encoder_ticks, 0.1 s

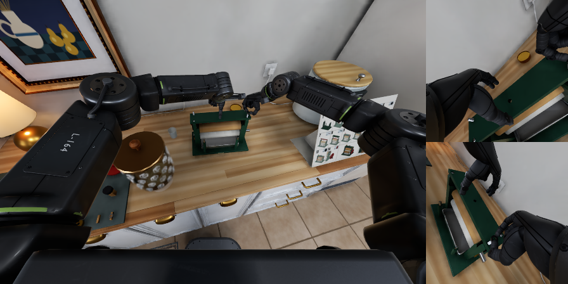R joints 84 41 -89 77 93 -50 -1, 634 -162 229, -7 8 -99, 81 59 -1, 4, tips 14 26 91, 16 49 92, 5 37 56, -9 35 50, -18 34 45. L joints 95 5 -106 68 62 -66 80, 646 -28 234, 1 1 -100, -99 -11 -1, 69, tips 12 2 105, 20 -81 105, 5 -80 105, -9 -34 55, -18 -33 49. Torso joints 910. Base. Head 0 52. Camera 132 -2 658, 61 0 -79, 0 -100 0
3003,2516,1035,2926,3101,1484,2040,4,14,26,91,16,49,92,5,37,56,-9,35,50,-18,34,45,3123,2106,840,2821,2755,1294,2954,69,12,2,105,20,-81,105,5,-80,105,-9,-34,55,-18,-33,49,910,0,0,2048,2049,2639

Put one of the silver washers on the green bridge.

3001,2507,1035,2914,3100,1488,2038,0,15,30,89,16,45,90,5,37,56,-9,35,50,-18,34,45,3152,2209,831,2914,2763,1320,2920,70,12,2,105,20,-81,105,5,-80,105,-9,-34,55,-18,-33,50,910,0,0,2048,2048,2639
